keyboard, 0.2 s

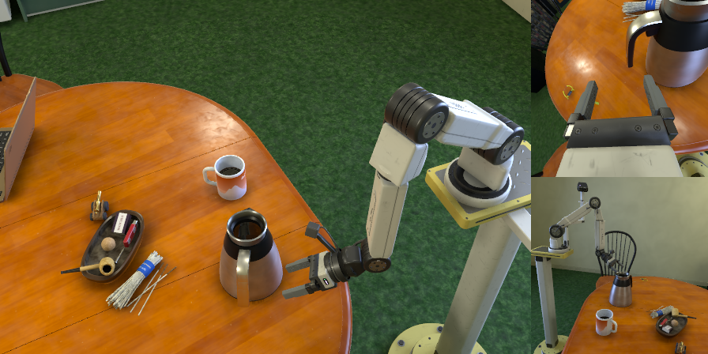R 15 1054 699, -89 45 0, 11 22 97, 68. Camera 1220, -3 73 69, 100 4 0

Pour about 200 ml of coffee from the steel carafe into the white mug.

esc
